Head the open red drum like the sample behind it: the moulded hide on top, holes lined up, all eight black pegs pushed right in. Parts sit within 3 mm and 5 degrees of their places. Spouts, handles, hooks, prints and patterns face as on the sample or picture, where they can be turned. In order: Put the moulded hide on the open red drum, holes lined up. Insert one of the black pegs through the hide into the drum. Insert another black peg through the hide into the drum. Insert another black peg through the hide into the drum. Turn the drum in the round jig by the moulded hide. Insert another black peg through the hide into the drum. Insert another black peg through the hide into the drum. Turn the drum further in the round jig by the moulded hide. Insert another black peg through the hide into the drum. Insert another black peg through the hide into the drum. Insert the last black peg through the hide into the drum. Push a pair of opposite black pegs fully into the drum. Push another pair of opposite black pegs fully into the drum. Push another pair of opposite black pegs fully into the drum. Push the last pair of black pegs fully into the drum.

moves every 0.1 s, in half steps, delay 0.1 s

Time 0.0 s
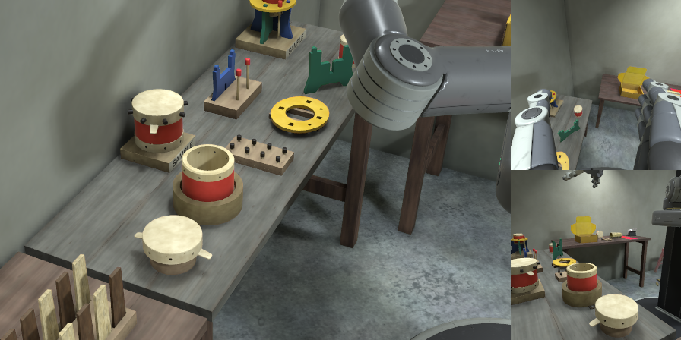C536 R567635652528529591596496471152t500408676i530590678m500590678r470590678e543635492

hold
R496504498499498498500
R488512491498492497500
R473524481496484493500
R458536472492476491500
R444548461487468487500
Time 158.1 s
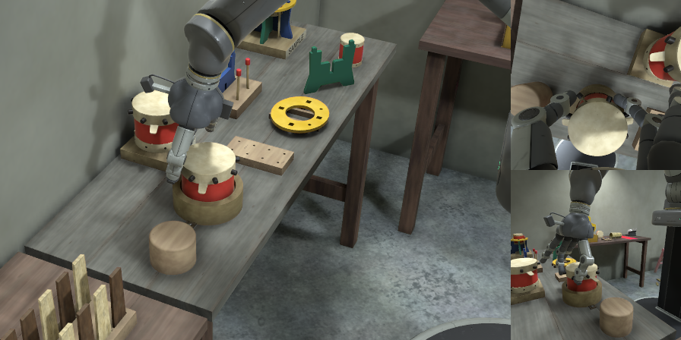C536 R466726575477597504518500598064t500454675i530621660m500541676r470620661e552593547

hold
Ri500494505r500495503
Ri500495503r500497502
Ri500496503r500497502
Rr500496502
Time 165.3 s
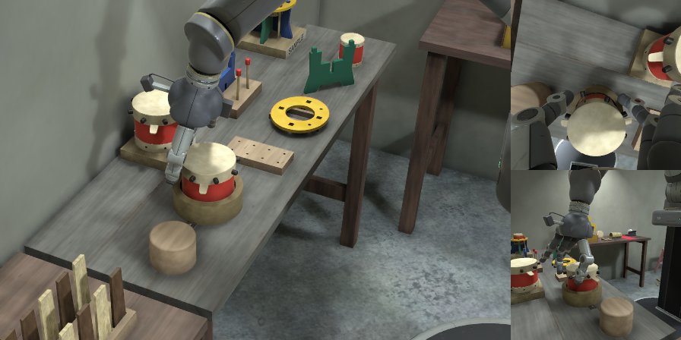C536 R466726576477597504518500598079t500448676i530623658m500550678r470625657e552593548

Ri500502498
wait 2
R500494500
R500486500
R500476500
R500472500
R499474498502496499500
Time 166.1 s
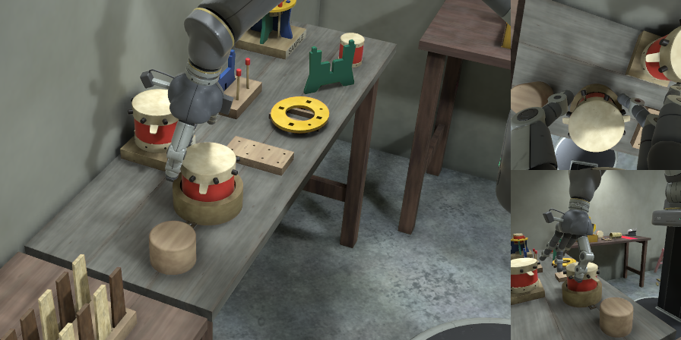C536 R466722576477597504518500598079t500448676i530623659m500550678r470625657e554591547

R500484496502488496500
R497492490505470492500
R495498484506454487500
R495500480508442482500
R499500475507434480500
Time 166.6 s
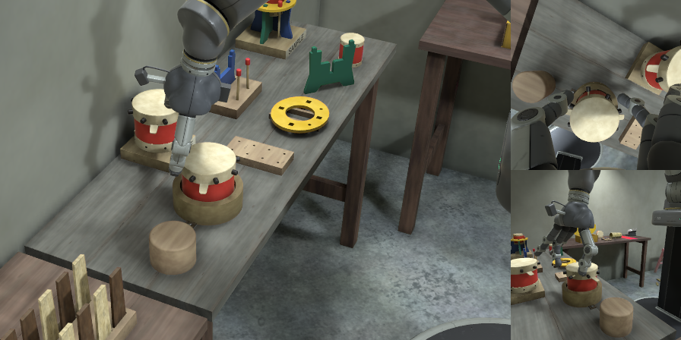C536 R465719573483598503491495599079t500448676i530623659m500550678r470625657e552592548

R502500476504430479500
R507500480501434478500
R508502486500450484500
R507502489497466490500
R505508492497480495500
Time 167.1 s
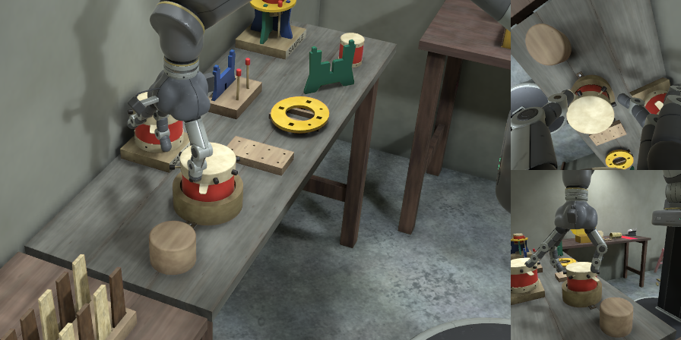C536 R467719568499600501437499578079t500448676i530623659m500550678r470625657e549597550

R502514499
R502520499e496510509
R502522499
R500520500
R500512500
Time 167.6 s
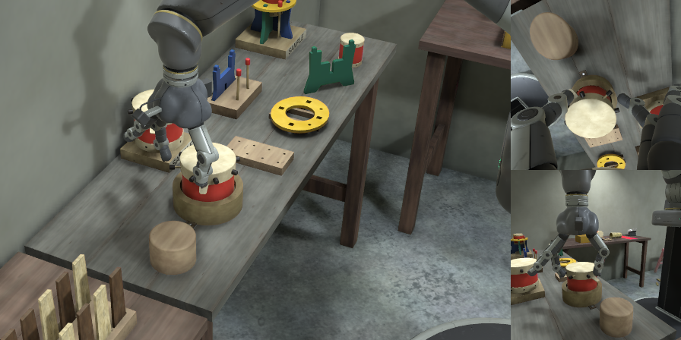C536 R468724567500600500433500574079t500448676i530623659m500550678r470625657e548600552

R500504500
Rt500504499i500502498m500496499
R500502500t500505498m500495498
Rt500501500m500498500
Rt500505500i500499500m500494500r500496504
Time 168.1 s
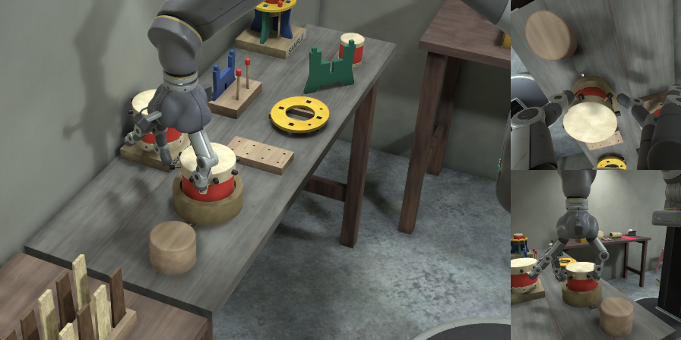C536 R468725567500600500433500574072t500451675i530622659m500546677r470625657e548600552

R500500500t500504495i500503497m500495494r500500499
Rt500503500i500503497m500496500r500499500
R502500499t500502500i500502498m500498500r500497502
Rt500502496i500505496m500501498r500502499
Rt500503498i500503497m500497497r500499501
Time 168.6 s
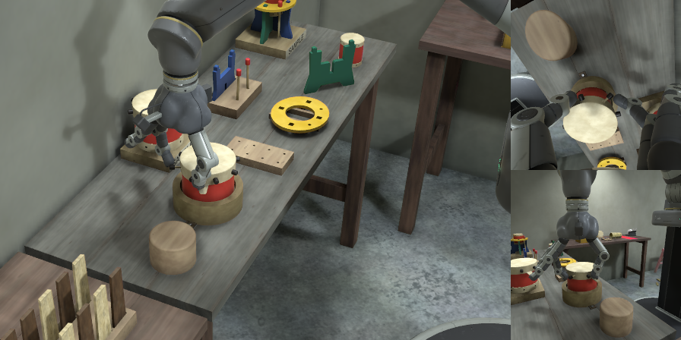C536 R468725567500600500433500574065t500454674i530619662m500542676r470622659e548600552

Ri500502499r500495504
Rt500500497i500504496m500500497r500500499
Rt500500499i500504496m500499500r500504497
Rt500501499i500499500m500499500r500505496
Rt500501499i500493506m500498499r500501499
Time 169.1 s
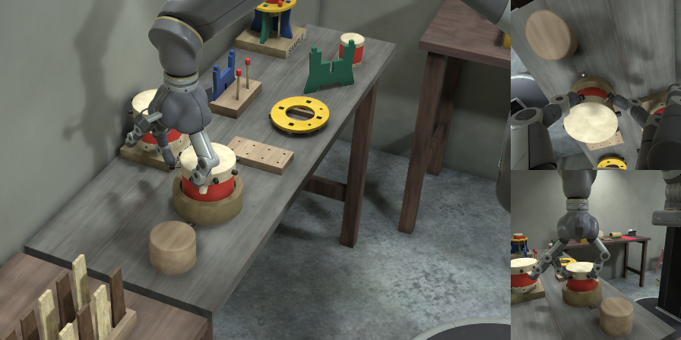C536 R468725567500600500433500574060t500457670i530623658m500540672r470620661e548600552

Rt500500498i500502498m500501498r500504497
Rt500501499i500502498m500499499r500503498
Rt500499499i500506495m500502499r500505496
Rt500499499
hold
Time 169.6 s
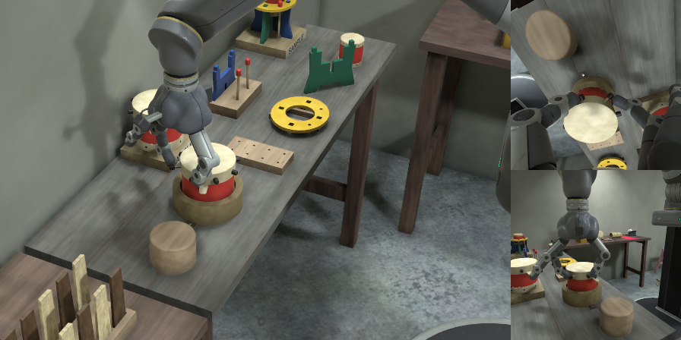C536 R468725567500600500433500574060t500457668i530625657m500540670r470624657e548600552

hold
Rt500501500m500499500
R502500499t500504499i500497503m500494499r500497502
Rt500501500i500499500m500499500r500499500
Rt500503499i500498502m500496499r500497502
Rt500503499i500494505m500496499r500493505
Ri500492506
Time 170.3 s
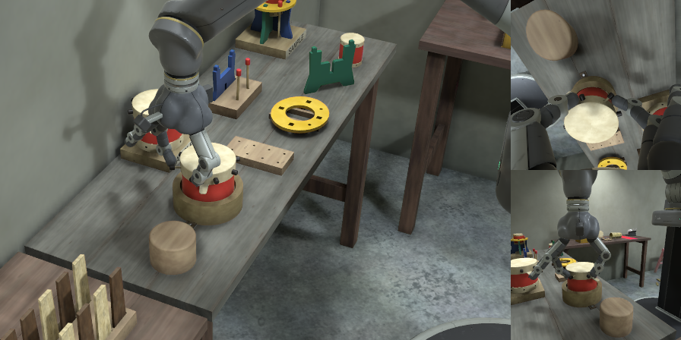C536 R468725566500600500433500574056t500459668i530623658m500538670r470622659e548600552

Rr500493506
Ri500492506m500498499r500494505
Rt500497499i500509493m500504499r500507495
Rm500505498r500510492
hold
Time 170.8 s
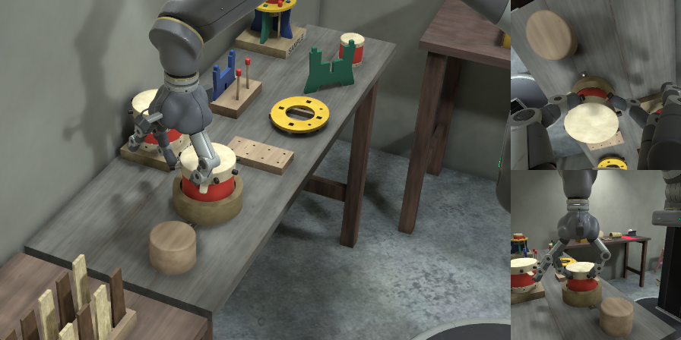C536 R468725566500600500433500574054t500460666i530618663m500537669r470617663e548600552

Rm500502499
hold
Rt500501497m500498498
Rt500503499i500499500m500495499r500498501
R498500501t500502498i500500499m500498499r500501500
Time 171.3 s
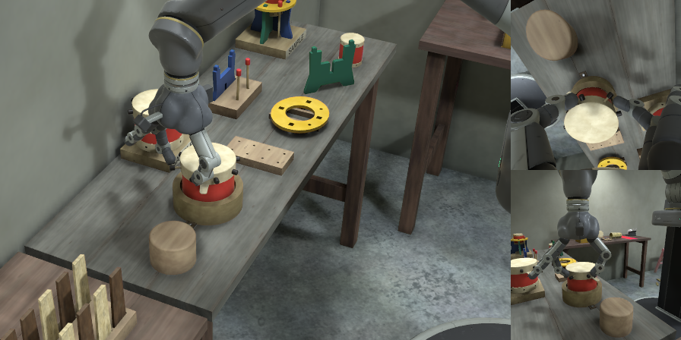C536 R468725567500600500433500574057t500458665i530624657m500539667r470625657e548600552

Ri500501499m500500499
hold
hold
hold
R502500499t500501498m500499498
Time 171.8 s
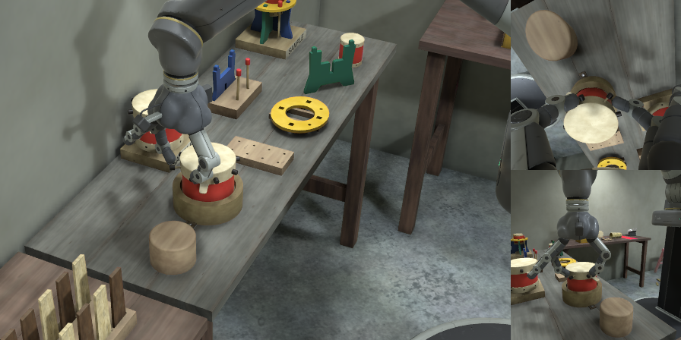C536 R468725567500600500433500574055t500460663i530625656m500538665r470625656e548600552

Rt500502500i500498502m500496499r500498502
Rt500503500i500493506m500494499r500493506
Rt500503500m500494499r500493506
Rt500503499i500492506r500492506
Ri500492506r500492506
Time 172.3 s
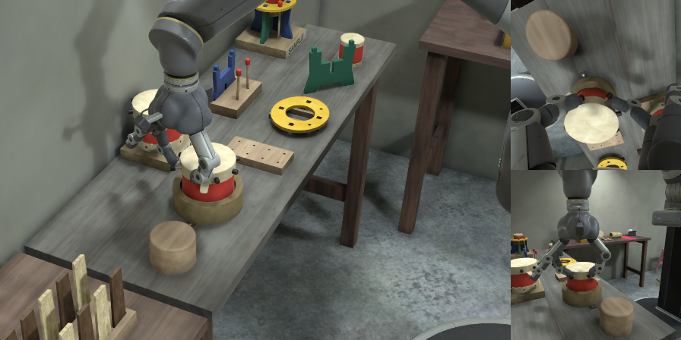C536 R468725566500600500433500574048t500462663i530618662m500533664r470618662e548600552

Rt500499498i500506495m500504499r500506495
Ri500509493m500505499
Rt500498499
Rm500502500
hold
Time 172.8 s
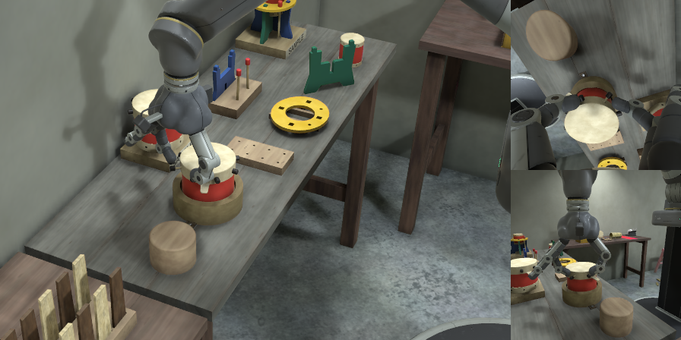C536 R468725566500600500433500574053t500461661i530625657m500537663r470624658e548600552

hold
Rt500502499m500498500
Rt500504499i500498502m500494499r500497503
Rt500502499i500499500m500497499r500501500
R498500501t500503499i500497502m500495499r500495504
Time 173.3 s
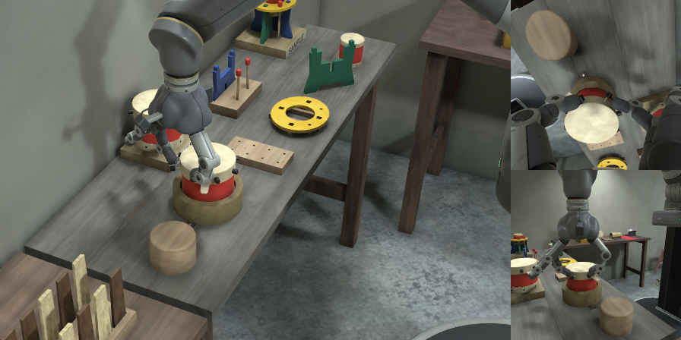C536 R468725566500600500433500574047t500463660i530623658m500534662r470623658e548600552

Rt500503499i500494505m500497499r500494505
Ri500494505r500492507
Rt500503499i500495504m500497499r500495504
Rt500498500i500510491m500504499r500510491
R501498502i500511491r500510491
Rt500497500
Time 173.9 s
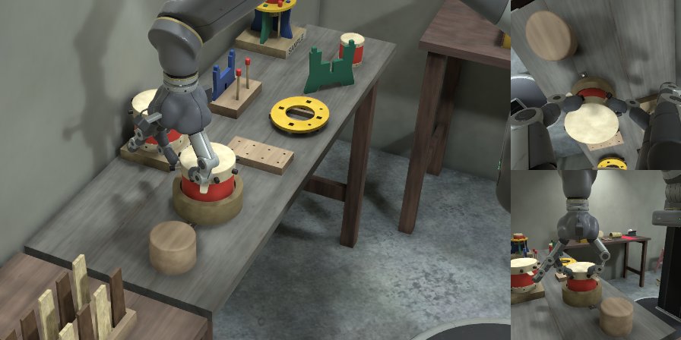C536 R468725566500600500433500574044t500464659i530617664m500532661r470617664e548600552

Ri500505496r500508493
Ri500502498r500505496
Rr500505496
Rt500498503m500504507
Rt500494512i500503497m500511517
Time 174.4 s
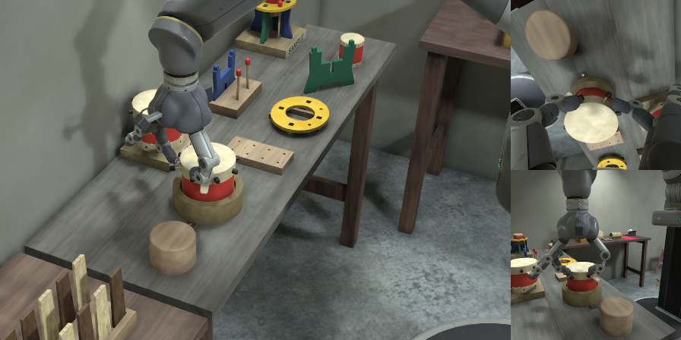C536 R468725567500600500433500574050t500462659i530622659m500535661r470624657e548600552

R500498500t500486516m500510514
Rm500510510
Rr500502498
Rt500497503
hold
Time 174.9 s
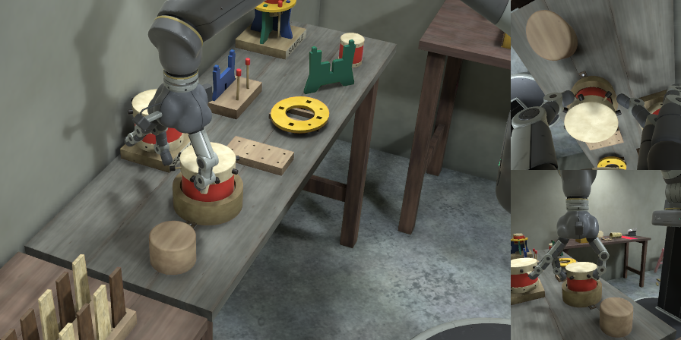C536 R468725567500600500433500574079t500448676i530622659m500550678r470623658e548600552

hold
hold
hold
hold
R500494500
R500486500
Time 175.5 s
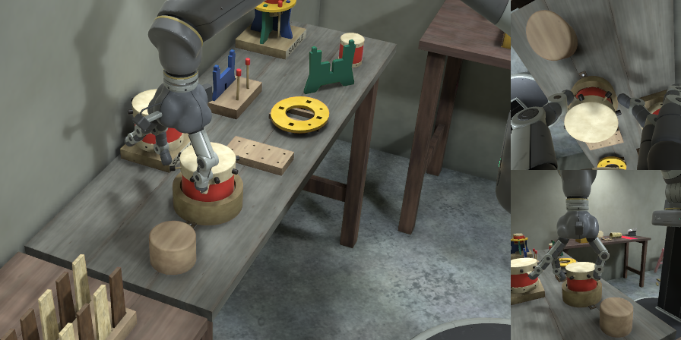C536 R468725567500600500433500574079t500448676i530622659m500550678r470623659e548600552

R500474500
R502466499t500495499m500505500
R503472501500496500500t500487499m500513500
R504482502500488500500t500479500m500521500
R506492506500474500500t500475500m500526500
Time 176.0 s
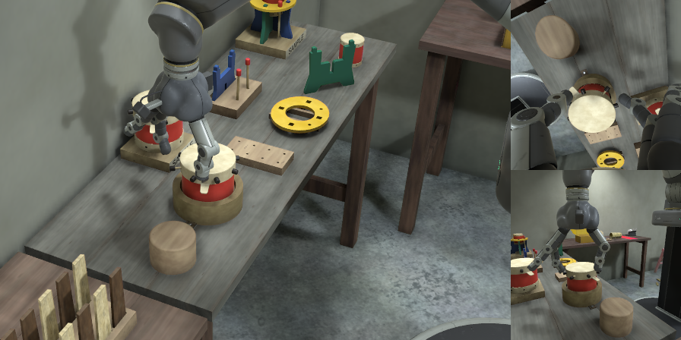C536 R468718567500600500431500573092t500442676i530622659m500557678r470623659e551596552

R511496510500460500500t500473500m500526500
R517498513500448500500
R520498514501438502500
R519498517499434503500
R521498516498434501500t500497500
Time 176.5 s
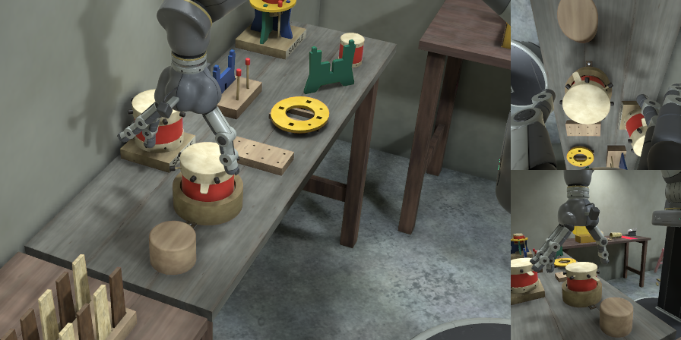C536 R472717570499600500406499533151t500413676i530622659m500587678r470623659e555593558

R519498517501434502500t500498500
R518498515501438502500t500499500
R516498511500448500500
R512500509500460500500
R508502505500476500500
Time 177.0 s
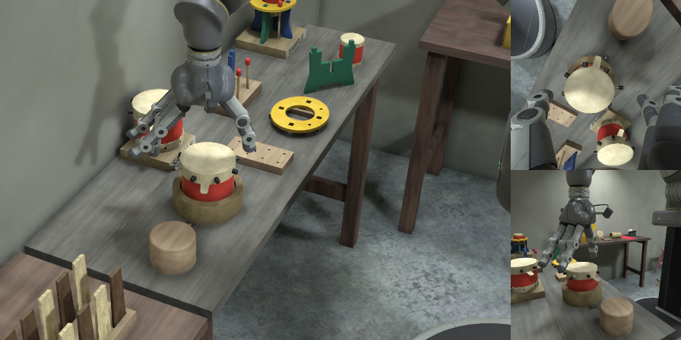C536 R477717574498600499403498476152t500411676i530622659m500587678r470623659e559591565

R503508501500490500500
R501518502
R501526502
R500530500
R500528500
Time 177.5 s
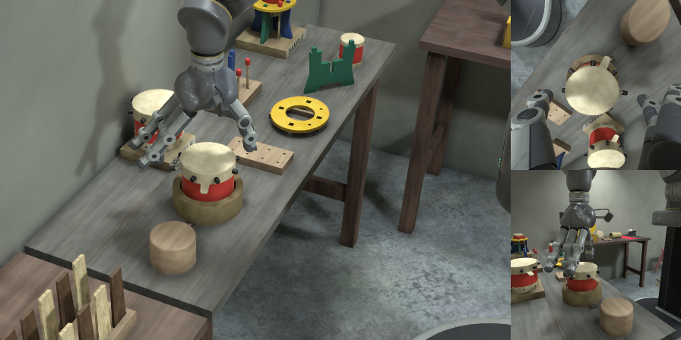C536 R477721575498600499405498469152t500411676i530622659m500587678r470623659e557593566

R500522500
R500514500
hold
hold
hold
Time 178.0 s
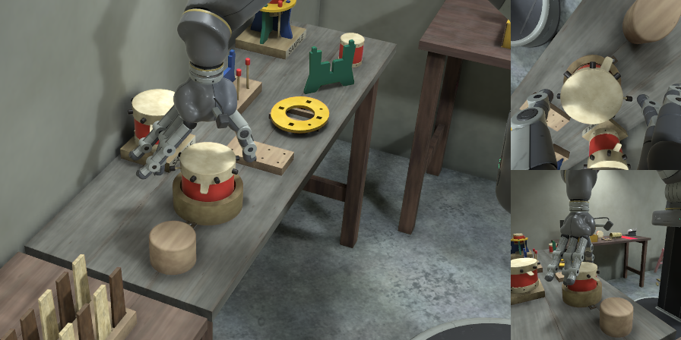C536 R477725575498600499405498469152t500411676i530622659m500587678r470623659e556595567

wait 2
R502498499t500502500i500502498m500499500r500502498
R501498497498500501500t500504501i500501499m500493502r500500499
R501496497t500503500i500503497m500497500r500502498
Ri500503497m500497501
R502498499501500502500t500504501i500501499m500494501r500502498
Rt500499500i500503497m500501500r500504496
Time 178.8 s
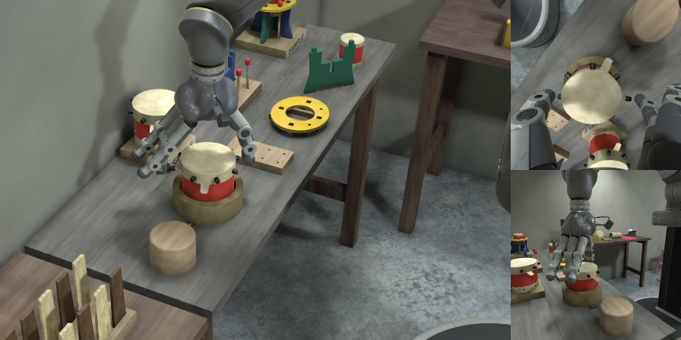C536 R478725574497600499405497469145t500414676i530621660m500583679r470621660e557594567

Rt500502501i500503498m500496501r500502498
Rt500501499i500505496m500502498r500505495
Rt500502500i500503497m500498500r500504496
Rt500505501i500498501m500493501r500501499
Rt500503499i500501499m500498499r500505495
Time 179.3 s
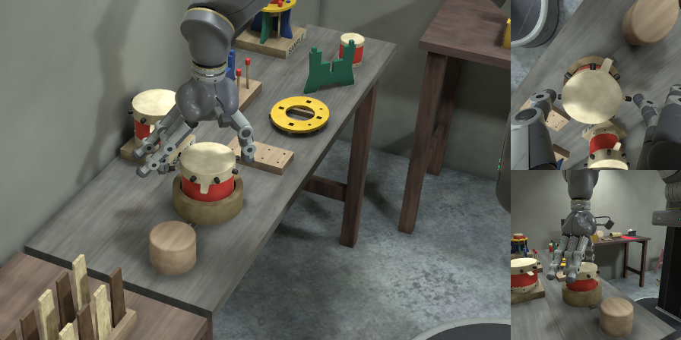C536 R478725574497600499405496469140t500416677i530622659m500580679r470619662e557594567

Rt500511499m500491499
R498502501m500505499
Rt500502500m500501500
Rt500500501i500502498m500492502r500505496
Rt500506503i500498502m500481503r500501499
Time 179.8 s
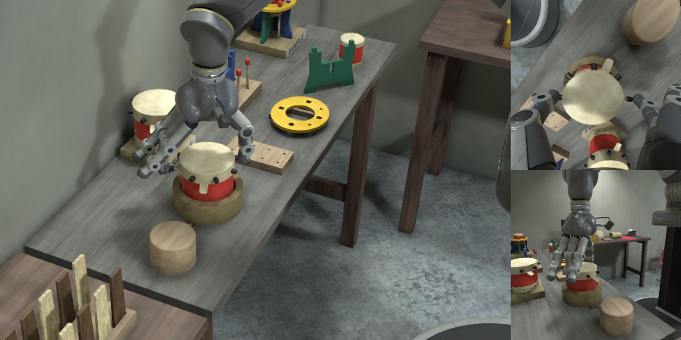C536 R478725574497600499405497469134t500422676i530622659m500579678r470619662e557594567

Rt500514504i500494505m500473503r500497502
Rt500516503i500492507m500476502r500493506
Rt500518502i500491507m500475501r500493505
Ri500492506r500496503
Rt500517502r500497502
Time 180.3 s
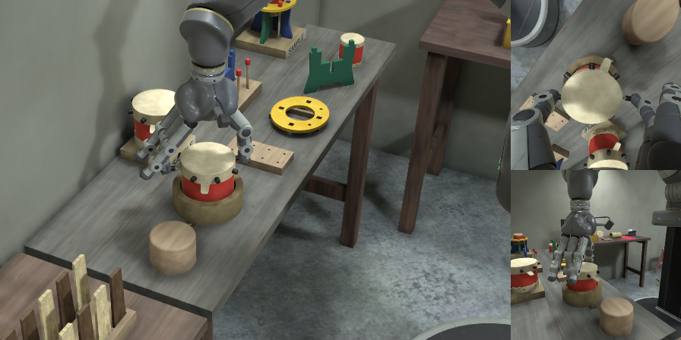C536 R477725574497600499405497469128t500422677i530613667m500574679r470611668e557594567

Ri500497502r500495503
Rt500514502i500497502m500478502r500497502
R500502500t500518503m500473502r500496502
Rm500471502r500496502
Rr500497502
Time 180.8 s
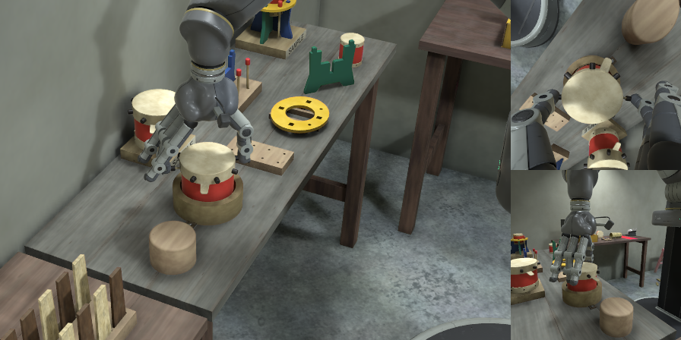C536 R477725574497600499405496469128t500422676i530608670m500574679r470606671e557594567

Rr500496502
Rr500496502
Rr500498501
Rr500498501
Rr500497501
Rt500516502i500499501m500475502
Rt500520503m500469502r500497501
R500502500i500499500m500468501r500497501
Rt500521502i500501499r500496501
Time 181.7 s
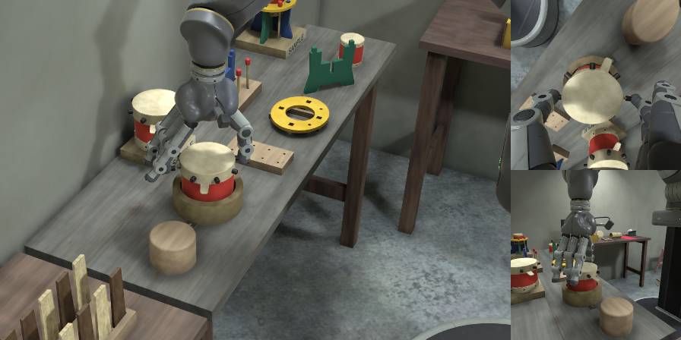C536 R477725574496600499405496469128t500423677i530605672m500574679r470597675e557594567

Rm500467501r500497501
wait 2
Rt500514502i500503498m500477502
R500504500t500504501i500501499m500493501
Rt500499500i500501500m500501500
Rt500498500m500502500
Rt500497500m500503500
Rt500495501i500503498m500505501r500502499
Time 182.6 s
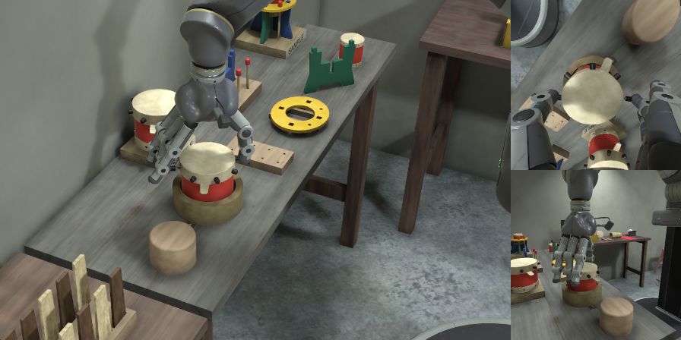C536 R477725574497600499405496469132t500420676i530602674m500576678r470594676e557595567

Rt500491500i500512492m500510500r500515492
Rt500493500i500516489r500520489
Ri500515489
Ri500511491r500515490
Ri500505496r500512491
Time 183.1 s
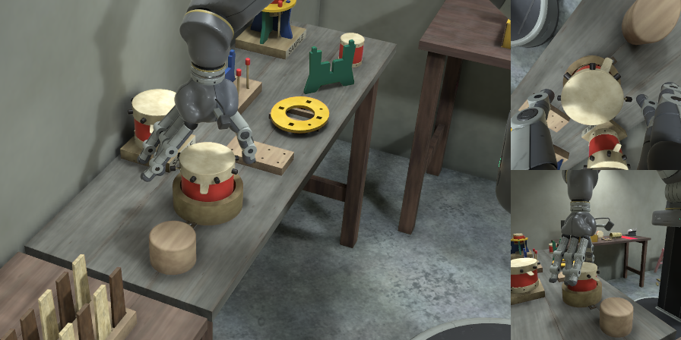C536 R477726574497600499405496469151t500412676i530617663m500586678r470612666e556595567

Ri500505496r500510492
Ri500505496r500506495
R502498499499496498500i500504496
R502496499501494497500t500503500m500496500
R502498499t500511500m500488500r500501499
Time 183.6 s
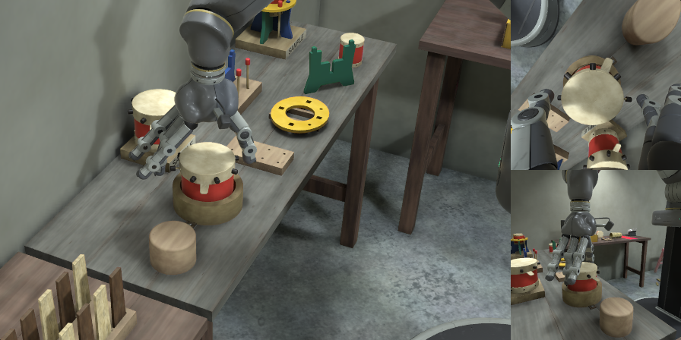C536 R478725574497600499406497467151t500412676i530623658m500586678r470624658e556595567

R502500499500498500500
R503500501t500510499m500489499
Rt500507499m500500499
Rt500496500m500497501
Rt500501502i500495504m500487503r500495504
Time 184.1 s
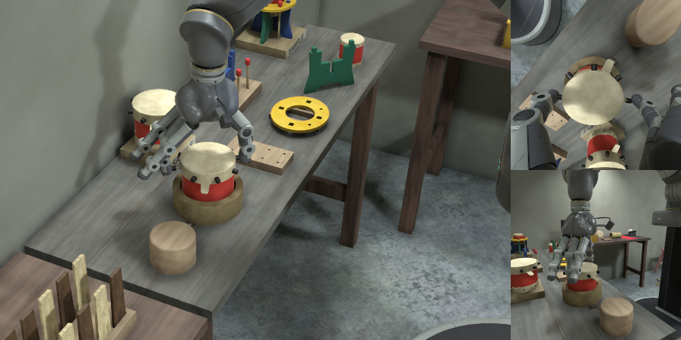C536 R478725574498600499406497466131t500423676i530624657m500577677r470625657e557594567

Rt500508503i500493506m500474503r500493506
Rt500516504i500493506m500469503r500493506
Rt500516503i500492506m500472502r500492506
Rt500519502i500492506m500469500r500492506
Rt500519502i500492506m500469500r500492506
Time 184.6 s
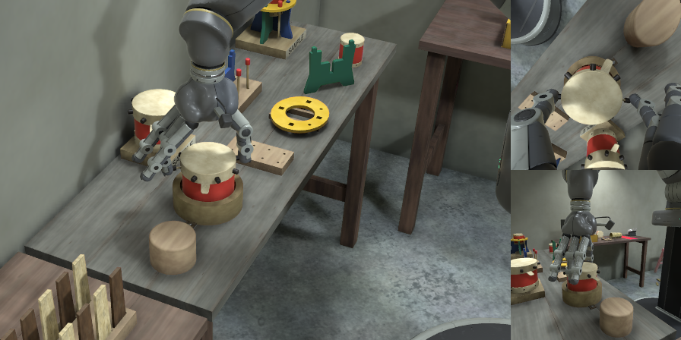C536 R478725574497600499406497466127t500421677i530616664m500572679r470616664e557594567

Ri500492505r500492505
Rt500517502i500492505m500470501r500492505
Rt500517502i500492505m500472501r500492505
R497504502t500518502i500492505m500478499r500492505
R498504501500498500500i500492504r500492504
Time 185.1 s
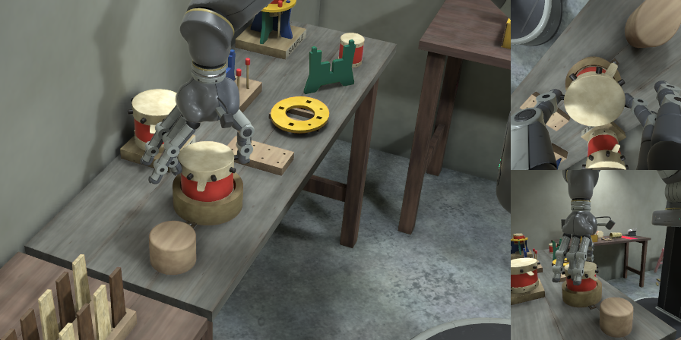C536 R478725574498600499406498466107t500427678i530604672m500557680r470604672e557594567

R497502502t500527499m500470496
Rt500526499i500496502m500472496
Rt500507498i500526482m500508498r500526482
Rt500507498i500527482m500508498r500527482
R496500500t500507499m500508498r500520487
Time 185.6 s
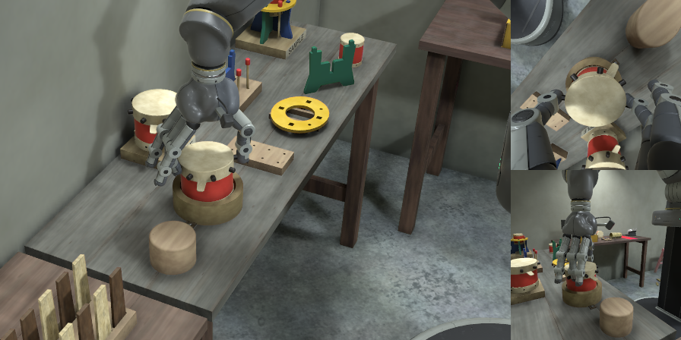C536 R479725574499600499406498465108t500430676i530608669m500561679r470609669e556595567

Rt500508499r500509493
Rt500493501m500516499
R496500500t500484502m500526498
R496502500t500479501m500527498
Rt500483500m500510500
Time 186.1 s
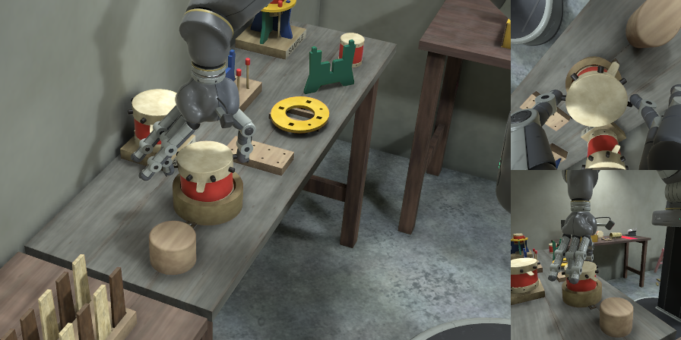C536 R478725574498600499406498465139t500421676i530624657m500584677r470624658e556595567

Rt500492500m500497502
hold
Rt500502500
hold
Rm500499500
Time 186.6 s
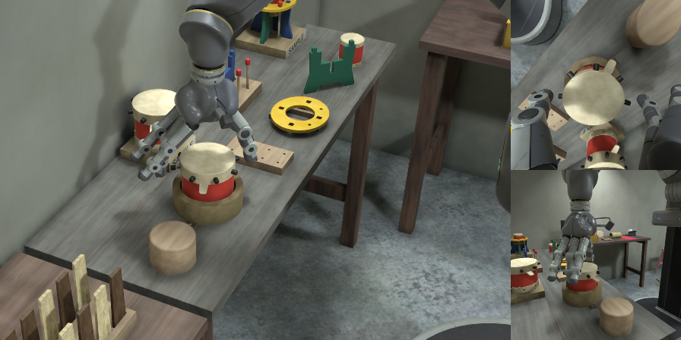C536 R478725574498600499406498465150t500412676i530624657m500586678r470624657e556595567

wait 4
Rt500499500m500501500
Rt500497500m500503500
Rt500496500m500504500
Rm500504500
Rt500498500
hold
hold
hold
R500494500
R500486500
R500474500
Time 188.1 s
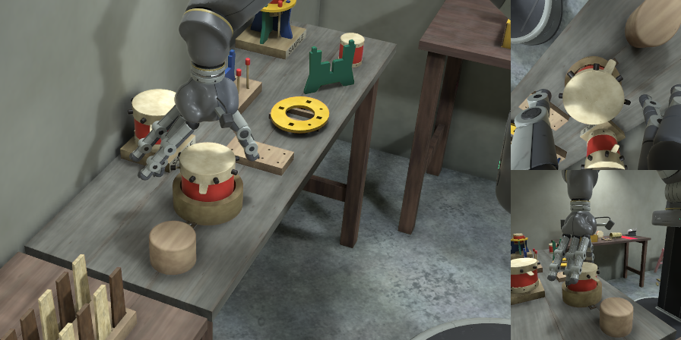C536 R478724574498600499406498465152t500407676i530624657m500591678r470624657e557594567

R500466500
R499470498500504500500
R498480497500508500500t500504500m500495500
R495490496500518500500t500512500m500488500
R491496493500528500500t500512500m500488500
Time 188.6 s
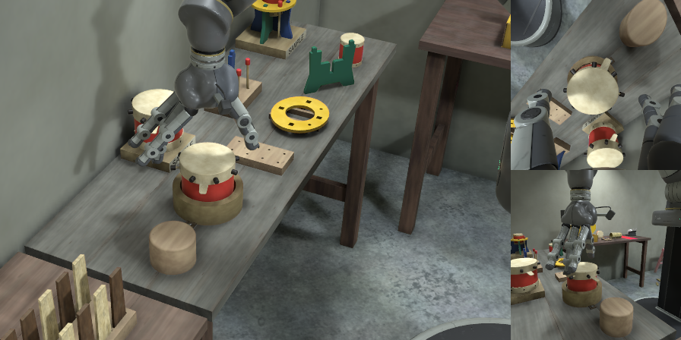C536 R477717573497600499404497472151t500411676i530624657m500585678r470624657e559591565

R485500490500540500500t500511500m500489500
R483502487500550500500t500509500m500489500
R483500487500556500500t500507500m500489500
R483498487500556500500t500506500m500489500
R482500485502556499500t500506499m500489500
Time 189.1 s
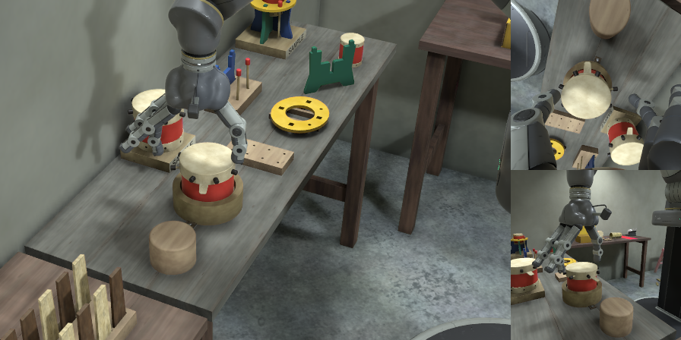C536 R473717570498600500402498520119t500425677i530624657m500568678r470624657e555592558

R480500486502556499500t500507499m500489500
R480500486500554500500t500508499m500489500
R484500489500550500500t500508500m500495500
R488500491500542500500t500509500m500495500
R489500493501530502500t500509500m500496500
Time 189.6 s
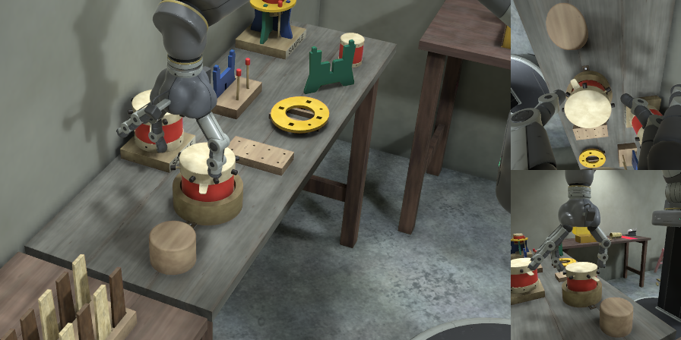C536 R468717567499600502423498564097t500435676i530624657m500556678r470624657e551595551

R492502495501518502500t500509500
R498506497500508500500t500499500m500497500
R500514500t500506500i500496503m500486499r500496503
R501522502t500502500i500501499m500499500r500501499
R500528500t500504500i500501499m500502500r500501499
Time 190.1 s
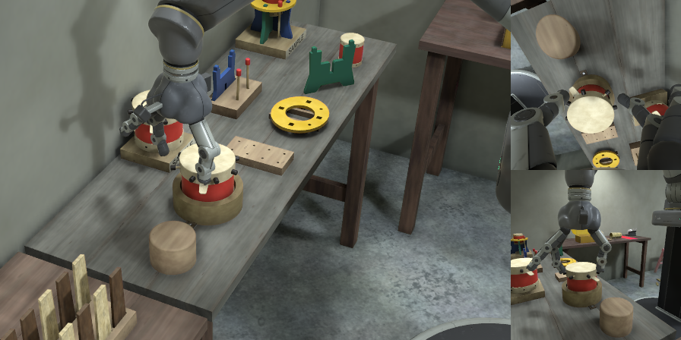C536 R467720566499600502429498571080t500442676i530622659m500545678r470622659e549597550

R500528500t500499500m500505500
R500520500t500503500m500504500e496510509
R500512500
hold
hold
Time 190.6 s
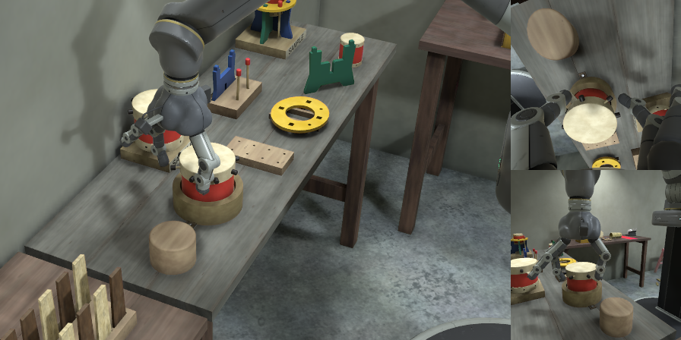C536 R467725566499600502429498570083t500445676i530624657m500552678r470624657e548600551

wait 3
Rt500505500m500495500
R499500503
Rm500495500
Rt500505500m500495500
Rt500505500m500495500
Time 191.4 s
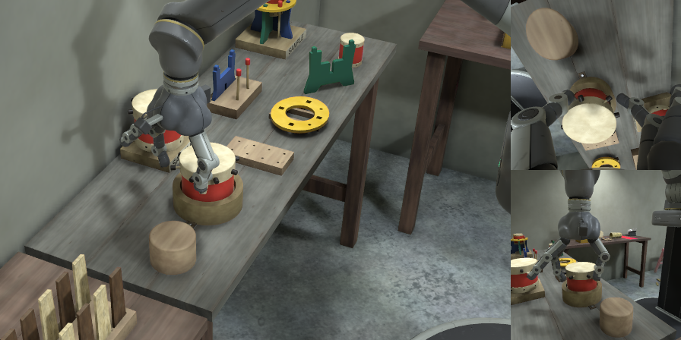C536 R467725566499600502429498571075t500450676i530624657m500548678r470624657e548600551

R502500499t500505500m500495500
Rt500505500m500496500
Rt500503500i500499501m500496500r500499501
R500500500t500505499i500494505m500492499r500493506
Rt500506499i500493506m500492499
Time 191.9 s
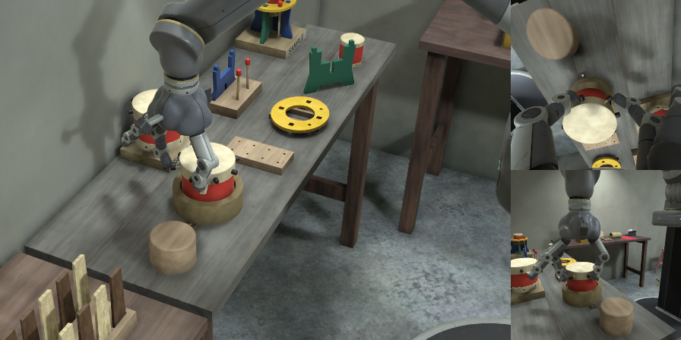C536 R467725566499600502429498571064t500455676i530624657m500542678r470624657e548599551

Rt500506499i500492506m500492499r500492506
Rt500501500i500505496m500502500r500505496
R500500500
Ri500507494m500503500
hold
